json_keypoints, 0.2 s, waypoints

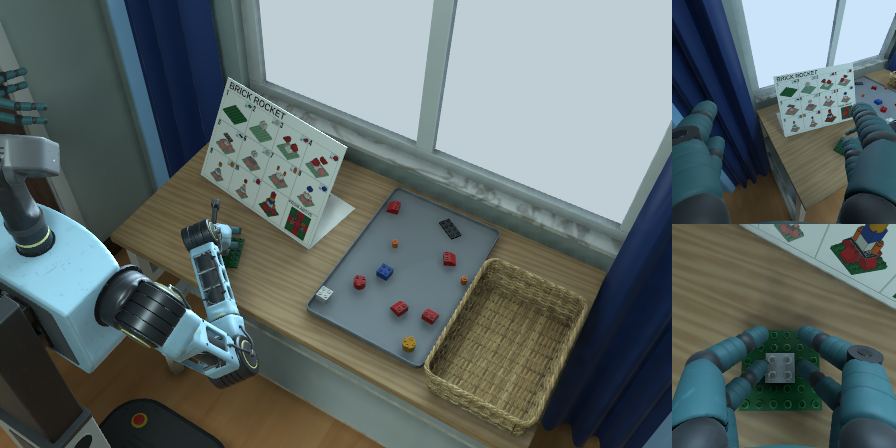R 488 -20 55, 58 26 -77, 42 -91 0, 24, tips 19 -21 131, 19 20 131, -19 20 131, -19 -24 132. L 347 341 462, 87 -40 -27, -43 -90 -6, 112, tips 19 66 131, 19 -66 131, -19 -66 131, -19 66 131. Base. Camera -340 -867 1467, 55 34 -76, 52 -85 0
{"right": {"points": [418.7, -52.0, 147.9, 479.2, -0.4, 55.4, 497.6, -40.6, 55.5], "thumb": [18.6, -20.9, 131.1], "index": [18.6, 19.6, 131.1], "middle": [-18.6, 19.8, 131.1], "ring": [-18.6, -23.7, 132.4]}, "left": {"points": [241.6, 389.3, 494.0, 318.1, 281.7, 457.7, 375.0, 400.3, 465.3], "thumb": [18.6, 66.1, 131.0], "index": [18.6, -66.1, 131.0], "middle": [-18.6, -66.1, 131.0], "ring": [-18.6, 66.2, 131.0]}, "base": [0.0, 0.0, 0.000]}

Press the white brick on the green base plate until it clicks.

{"right": {"points": [419.2, -47.6, 150.7, 476.7, 11.0, 58.2, 501.4, -43.2, 58.5], "thumb": [18.6, -27.9, 130.8], "index": [18.6, 27.9, 130.8], "middle": [-18.6, 28.0, 130.6], "ring": [-18.6, -29.6, 130.9]}, "left": {"points": [241.6, 389.4, 493.9, 318.1, 281.9, 457.6, 375.0, 400.4, 465.3]}, "base": [-0.1, 0.1, 0.000]}
